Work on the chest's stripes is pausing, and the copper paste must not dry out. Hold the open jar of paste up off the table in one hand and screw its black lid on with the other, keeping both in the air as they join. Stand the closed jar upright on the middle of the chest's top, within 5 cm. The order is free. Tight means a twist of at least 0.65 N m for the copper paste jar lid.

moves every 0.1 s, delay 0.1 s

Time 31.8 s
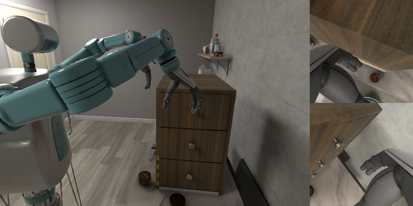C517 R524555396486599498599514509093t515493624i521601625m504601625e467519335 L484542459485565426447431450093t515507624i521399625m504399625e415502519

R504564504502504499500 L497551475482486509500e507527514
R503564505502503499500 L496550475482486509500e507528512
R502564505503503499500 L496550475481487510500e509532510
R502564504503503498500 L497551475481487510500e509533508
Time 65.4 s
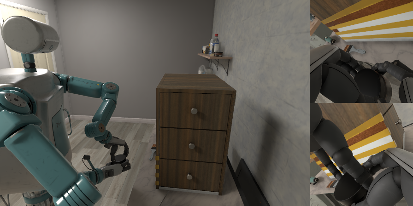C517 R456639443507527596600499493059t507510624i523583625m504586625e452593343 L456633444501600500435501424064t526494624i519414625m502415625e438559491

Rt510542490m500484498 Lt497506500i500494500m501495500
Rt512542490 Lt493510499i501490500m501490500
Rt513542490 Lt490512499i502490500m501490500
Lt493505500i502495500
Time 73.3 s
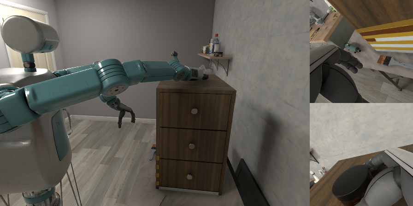C517 R549534478500534594600500500095t515494624i521600626m504609624e468521387 L459606491501600500433501425086t515504625i521403625m504403625e413533535

Ri500502498m500495501
Ri500505498m500493502
Rm499492501
Rm499494501
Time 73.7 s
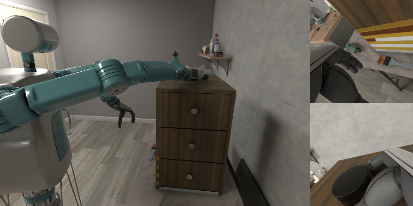C517 R549534478500534594600500500090t515495624i521596627m505606625e468522387 L459606491501600500433501425086t515504625i521403625m504403625e413533535

hold
Rm499497500
hold
R500499500
R500497496
R500494491m500500501
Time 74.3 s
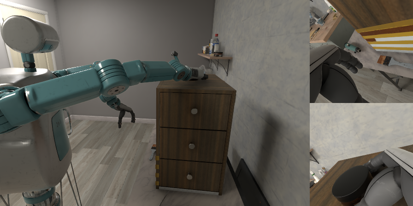C517 R549534478500534594600500500088t515495624i521596627m504601625e468521387 L459606491501600500433501425086t515504625i521403625m504403625e413533535

R500491483m501501500
R500489476m501500500
R500486469m500498499
R500483465
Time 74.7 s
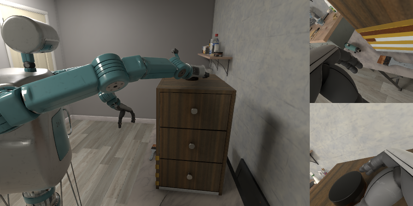C517 R549529470500534594600500500088t515495624i521596627m504601625e469514376 L459606491501600500433501425086t515504625i521403625m504403625e413533535

R500482464m500498500
R500483466
R500487473
R500492483
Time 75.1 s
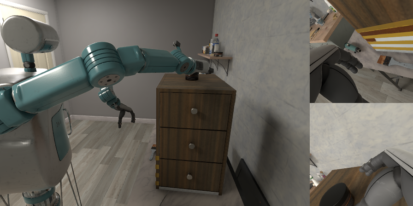C517 R549523457500534594600500500087t515495624i521596627m504599625e468510365 L459606491501600500433501425086t515504625i521403625m504403625e413533535

R500496493
hold
R500500500
hold
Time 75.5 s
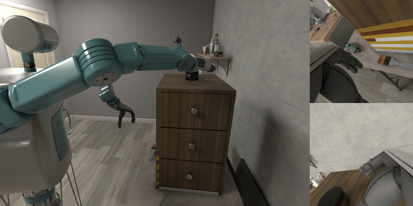C517 R549521452500534594600500500087t515495624i521596627m504598625e468508361 L459606491501600500433501425086t515504625i521403625m504403625e413533535

hold
R500500500
hold
hold
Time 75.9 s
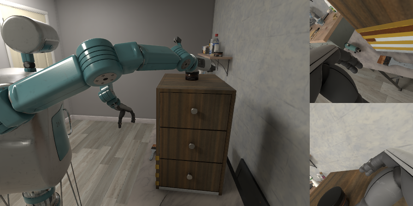C517 R549521452500534594600500500087t515495624i521596627m504598625e468508361 L459606491501600500433501425086t515504625i521403625m504403625e413533535

hold
hold
hold
hold
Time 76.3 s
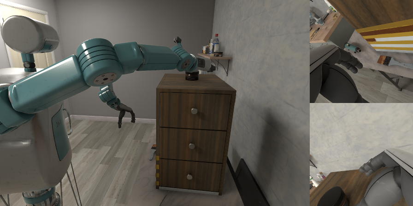C517 R549521452500534594600500500087t515495624i521596627m504598625e468508361 L459606491501600500433501425086t515504625i521403625m504403625e413533535

done
